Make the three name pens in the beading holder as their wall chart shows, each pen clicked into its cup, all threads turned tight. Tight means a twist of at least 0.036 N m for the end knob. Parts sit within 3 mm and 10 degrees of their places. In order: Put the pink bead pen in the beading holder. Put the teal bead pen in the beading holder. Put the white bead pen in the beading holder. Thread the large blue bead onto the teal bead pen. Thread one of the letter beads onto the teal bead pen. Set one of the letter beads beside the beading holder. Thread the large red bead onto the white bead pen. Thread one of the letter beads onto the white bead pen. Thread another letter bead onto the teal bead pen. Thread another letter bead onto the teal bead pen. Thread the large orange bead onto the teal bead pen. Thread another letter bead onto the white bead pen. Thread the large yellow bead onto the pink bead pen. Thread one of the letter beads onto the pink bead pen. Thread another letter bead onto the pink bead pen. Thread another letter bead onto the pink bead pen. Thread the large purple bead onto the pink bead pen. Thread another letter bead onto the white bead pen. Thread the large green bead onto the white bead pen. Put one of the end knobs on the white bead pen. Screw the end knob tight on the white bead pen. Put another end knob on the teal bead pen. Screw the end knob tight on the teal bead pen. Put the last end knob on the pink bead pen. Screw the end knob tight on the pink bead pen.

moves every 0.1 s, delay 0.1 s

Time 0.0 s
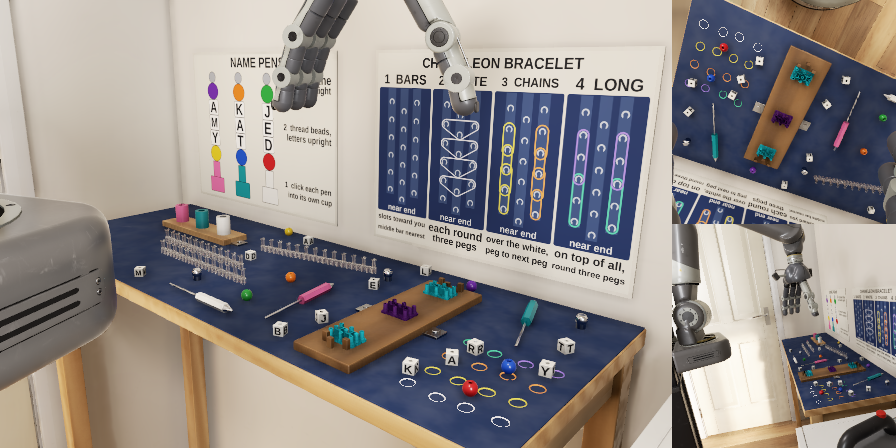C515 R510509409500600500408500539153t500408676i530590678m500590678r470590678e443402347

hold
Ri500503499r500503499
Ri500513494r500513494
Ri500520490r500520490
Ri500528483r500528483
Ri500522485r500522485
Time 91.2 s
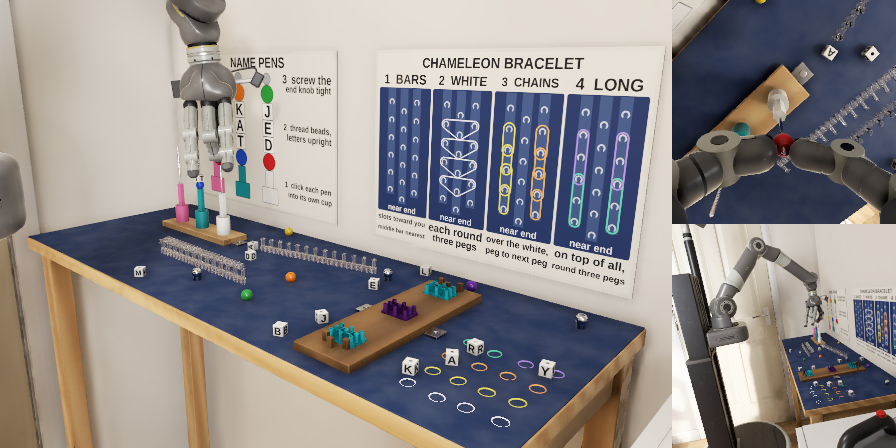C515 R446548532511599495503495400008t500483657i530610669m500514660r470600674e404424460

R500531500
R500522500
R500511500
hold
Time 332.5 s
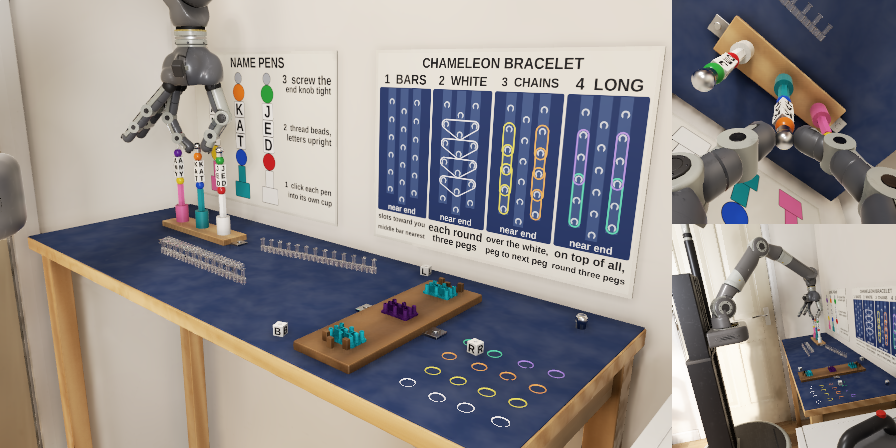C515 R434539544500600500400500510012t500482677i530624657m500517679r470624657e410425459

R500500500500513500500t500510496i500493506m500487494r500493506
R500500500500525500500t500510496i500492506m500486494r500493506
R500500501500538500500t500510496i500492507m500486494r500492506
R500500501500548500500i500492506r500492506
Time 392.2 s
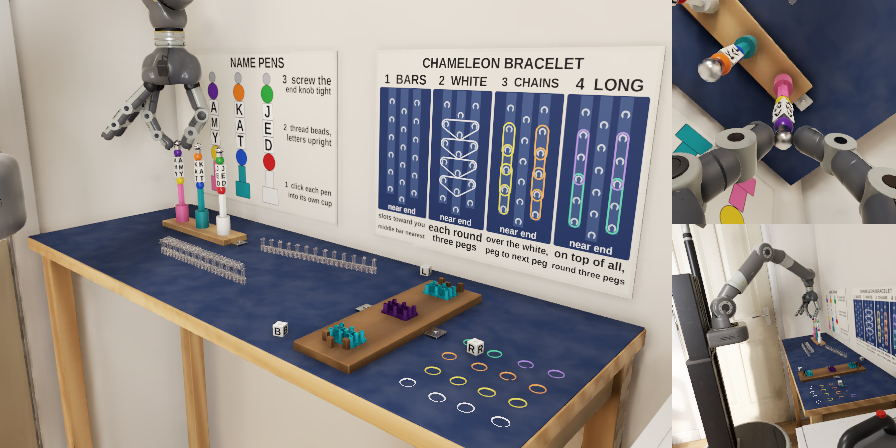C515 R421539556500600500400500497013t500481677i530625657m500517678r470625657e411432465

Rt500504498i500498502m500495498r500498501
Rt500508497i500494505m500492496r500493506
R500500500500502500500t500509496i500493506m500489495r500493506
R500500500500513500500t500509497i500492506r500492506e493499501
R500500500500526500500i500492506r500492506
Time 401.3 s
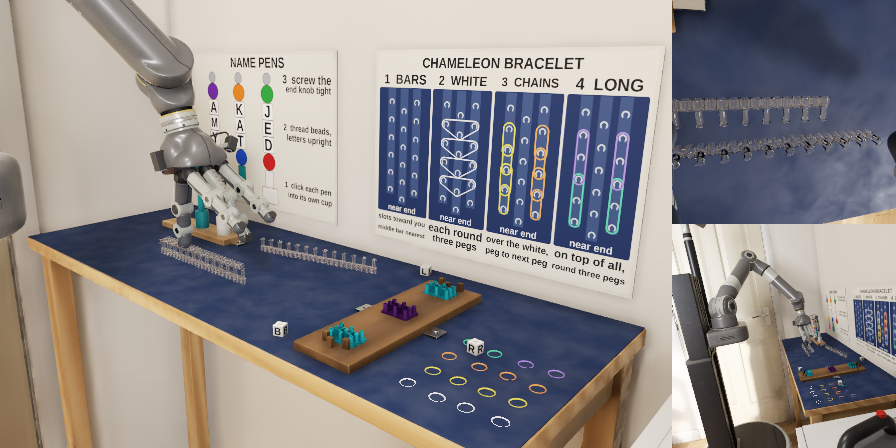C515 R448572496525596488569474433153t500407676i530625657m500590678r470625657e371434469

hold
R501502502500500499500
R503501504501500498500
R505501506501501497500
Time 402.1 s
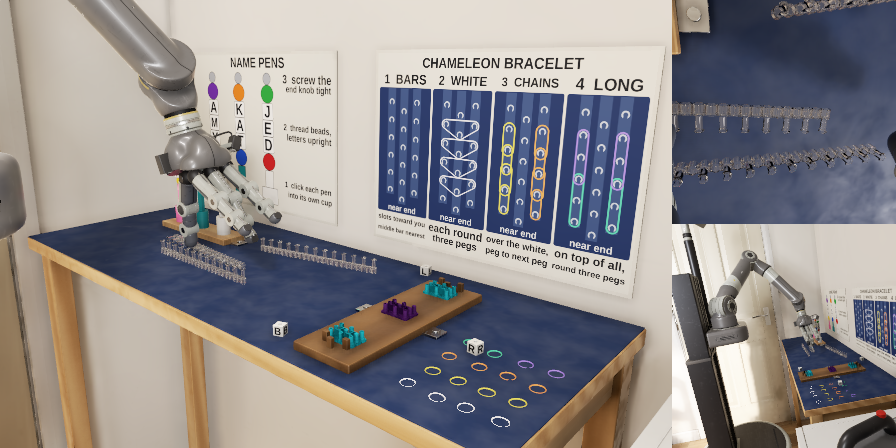C515 R451572499527596492569475432153t500407676i530625657m500590678r470625657e373435470

R506502506502501497500
R506501506501500497500
R506501506501500497500t500502500
R506501505501501497500
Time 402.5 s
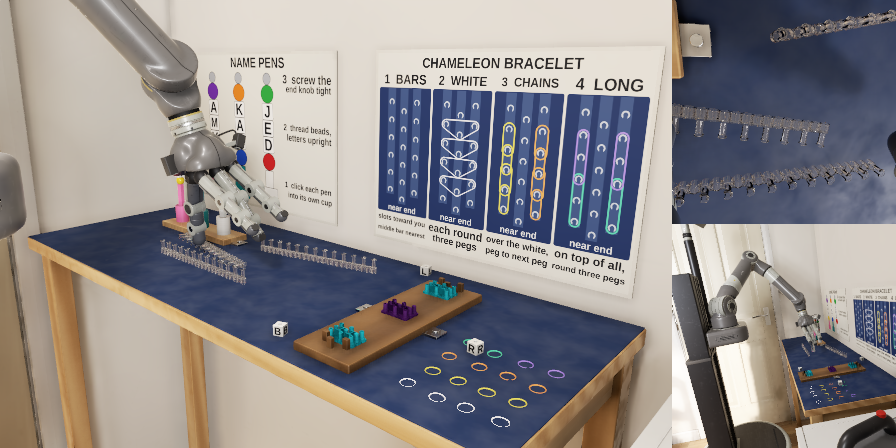C515 R453572501529595495568476431153t500406676i530625657m500590678r470625657e373435470

R505502505501501497500
R503502503
R501501501t500501501
R500498499t500501501
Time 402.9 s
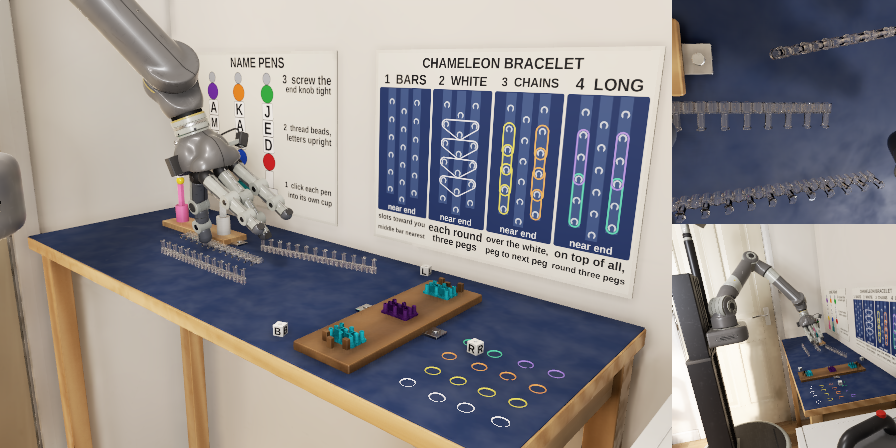C515 R455572503531595497567476430153t500407675i530625657m500590678r470625657e374436471

R498496498
R494496497499500500500
R491498497499500501500t500499500
R491500497498500501500
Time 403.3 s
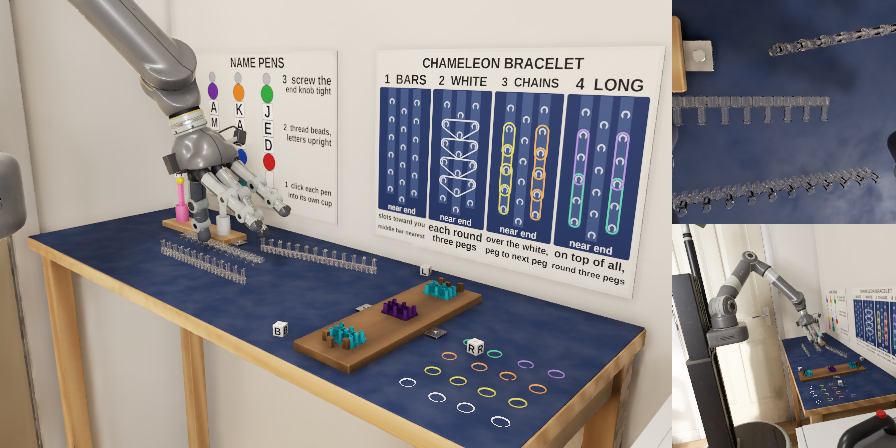C515 R454571503532595497567475430153t500408676i530625657m500590678r470625657e372435470

R491500498498500501500
R494500499
hold
hold
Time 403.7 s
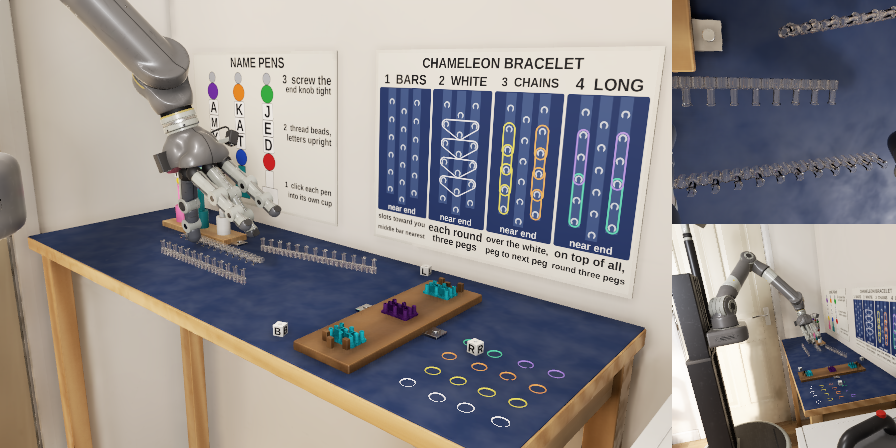C515 R450571502531595495568474431153t500407676i530625657m500590678r470625657e369435469

hold
R500503500
R500506500
R501507501
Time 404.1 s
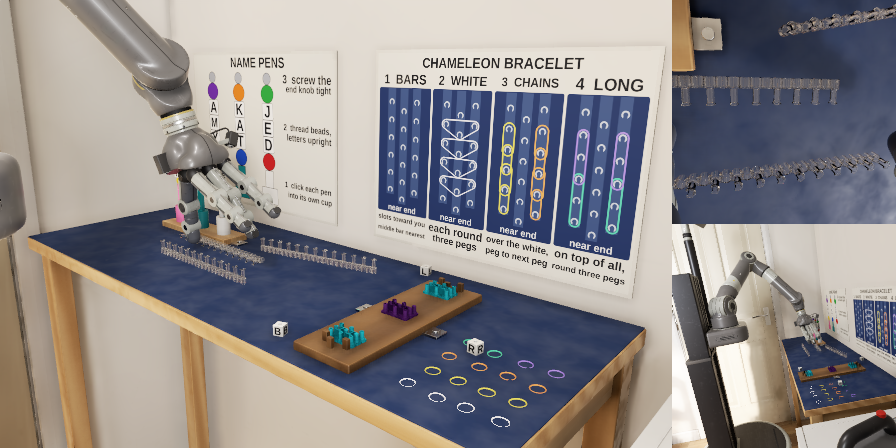C515 R450572502530595495568474431153t500407676i530625657m500590678r470625657e369435470

R501505501
R501503501
R502501502
R503500503
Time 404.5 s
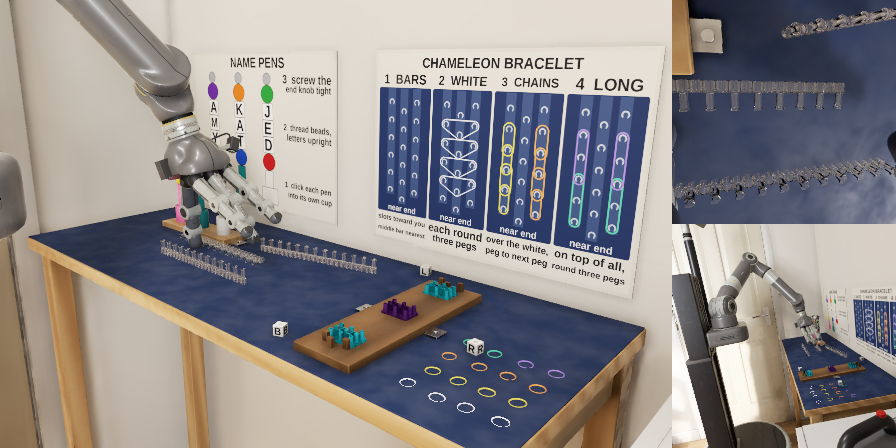C515 R451574502531595495568474431153t500407676i530625657m500590678r470625657e370437471

R503500503
R503500503
R502500502
R501500501
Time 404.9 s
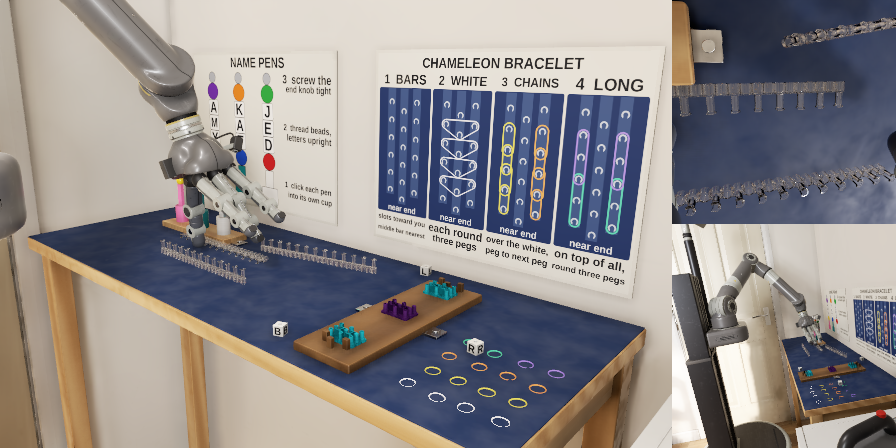C515 R452574503530595495568474431153t500407676i530625657m500590678r470625657e371438472

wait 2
R501500501
R502499501
Rt500501500
R501498501501501499500
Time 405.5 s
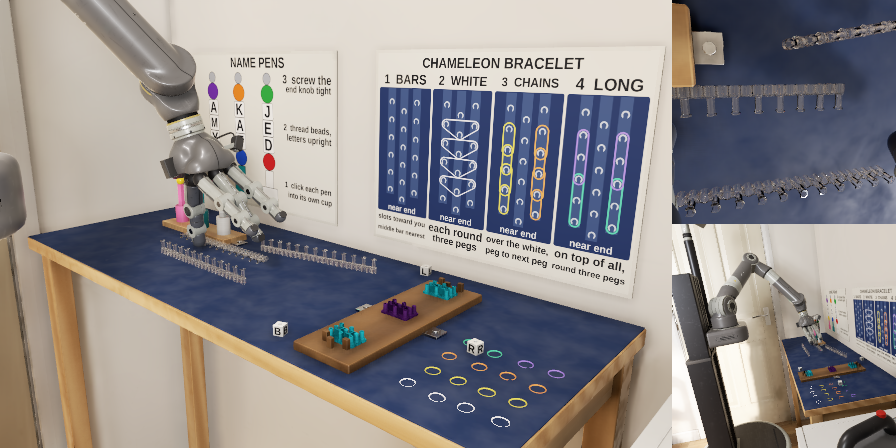C515 R452573504530595495568474431153t500407676i530625657m500590678r470625657e371438472

R500497500
R501497500502501499500
R501497501502501499500
R501497501501501498500
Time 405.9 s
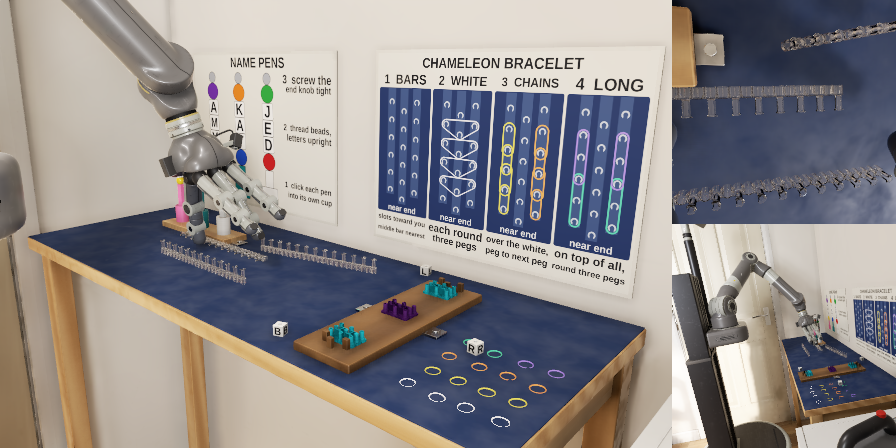C515 R452572504531595496568475431153t500407676i530625657m500590678r470625657e371437471

R501497501501501498500
R501497501502501498500
R502497500
R502498501501501498500
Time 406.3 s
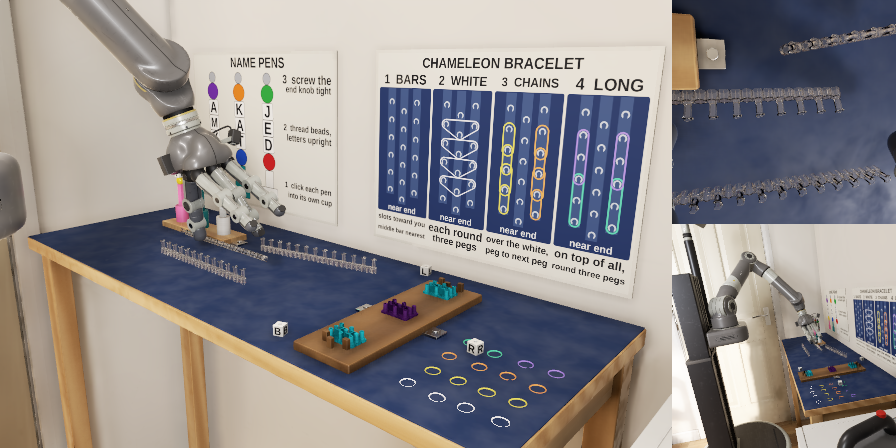C515 R452571504533594498567475430153t500408676i530625657m500590678r470625657e370435470

R502498501501501498500
R501498501t500499500
R502499501501500499500
R501499502501500498500
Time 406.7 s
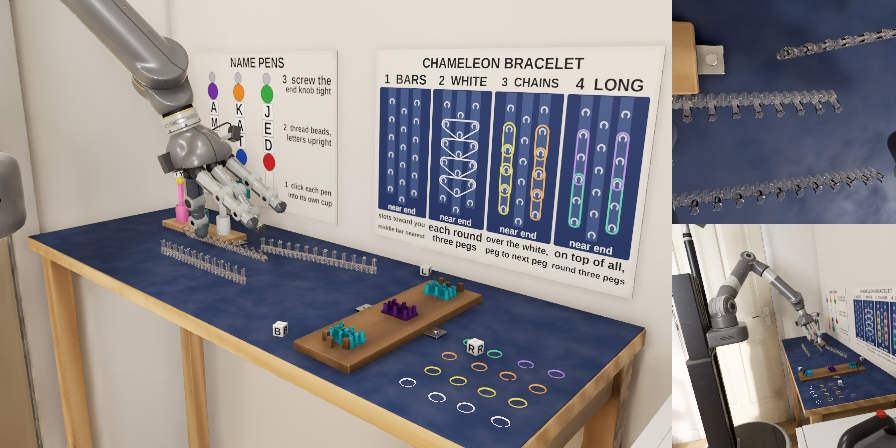C515 R453570504535594500567475430153t500407676i530625657m500590678r470625657e369435469

R501499502502501498500
hold
R502500501501500499500
R502500502501500498500t500501500
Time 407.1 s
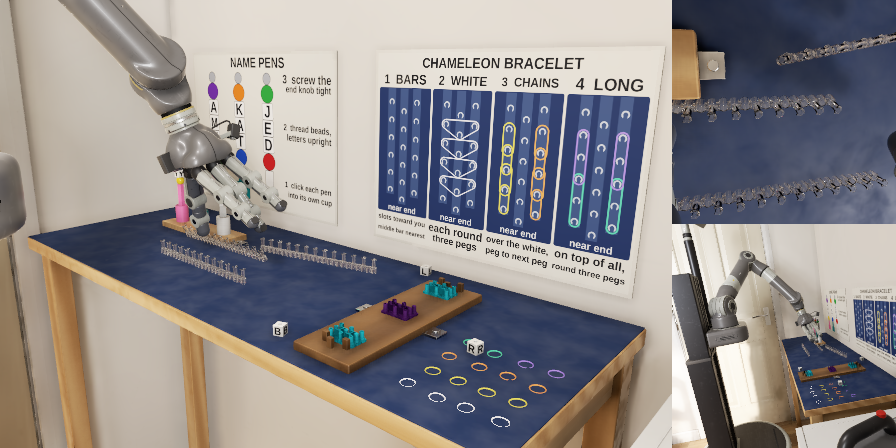C515 R454569505536593502566476429153t500407676i530625657m500590678r470625657e369434469

hold
R501500501
hold
R501501500
